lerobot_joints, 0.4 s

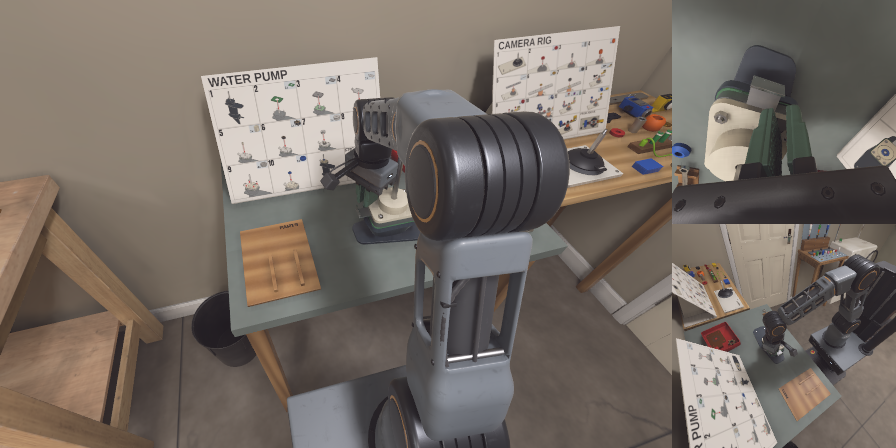R joints 6 17 102 0 61 52, 496 -46 99, 0 0 -100, 85 53 1, 9. Torso joints 424. Base. Head -14 49. Camera 16 147 590, 64 -16 -75, -25 -97 0
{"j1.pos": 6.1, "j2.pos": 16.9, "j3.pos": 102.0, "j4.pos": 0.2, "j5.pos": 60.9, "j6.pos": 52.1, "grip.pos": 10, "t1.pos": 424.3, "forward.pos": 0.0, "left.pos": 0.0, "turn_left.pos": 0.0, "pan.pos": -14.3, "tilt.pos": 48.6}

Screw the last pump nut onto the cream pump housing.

{"j1.pos": 5.9, "j2.pos": 18.2, "j3.pos": 100.0, "j4.pos": 0.1, "j5.pos": 61.5, "j6.pos": 83.0, "grip.pos": 0, "t1.pos": 424.3, "forward.pos": 0.0, "left.pos": 0.0, "turn_left.pos": 0.0, "pan.pos": -14.3, "tilt.pos": 48.6}
